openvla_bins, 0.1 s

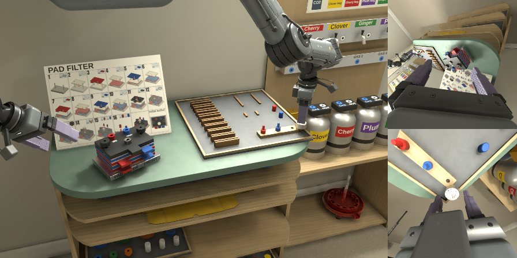R 401 -47 1358, 2 86 51, 37 -48 80, 53. L -340 28 923, 50 38 78, -86 25 44, 94. Base. Camera 735, -1 -86 -51

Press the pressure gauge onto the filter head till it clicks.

128 131 129 128 128 128 145 128 128 128 128 128 128 255 128 128 128
